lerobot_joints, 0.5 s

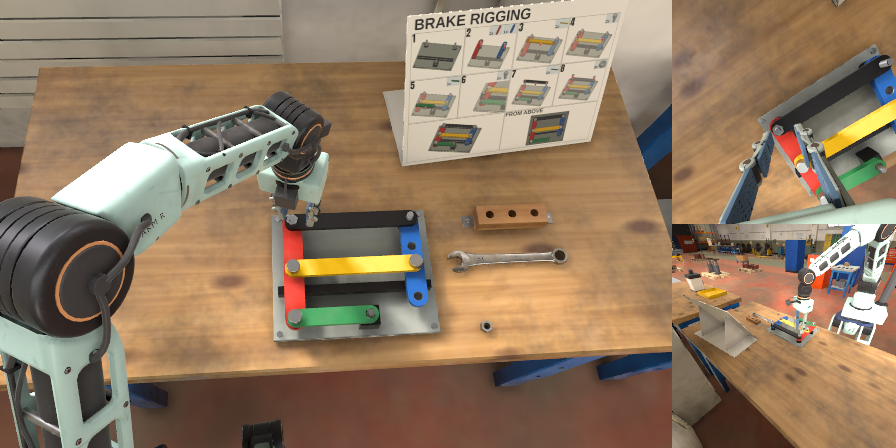R joints 11 35 -30 96 21 53 158, 470 -288 958, 3 -2 -100, -45 -89 1, 38. Torso joints 363. Base. Camera 76 -222 1812, 38 -14 -91, -23 -97 5
{"j1.pos": 11.2, "j2.pos": 35.2, "j3.pos": -30.1, "j4.pos": 95.9, "j5.pos": 21.3, "j6.pos": 52.6, "j7.pos": 157.7, "grip.pos": 28, "t1.pos": 362.6, "forward.pos": 0.0, "left.pos": 0.0, "turn_left.pos": 0.0}

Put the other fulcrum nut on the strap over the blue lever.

{"j1.pos": 29.7, "j2.pos": 25.7, "j3.pos": -23.8, "j4.pos": 110.1, "j5.pos": 29.5, "j6.pos": 35.6, "j7.pos": 130.8, "grip.pos": 28, "t1.pos": 362.9, "forward.pos": 0.0, "left.pos": 0.0, "turn_left.pos": 0.0}
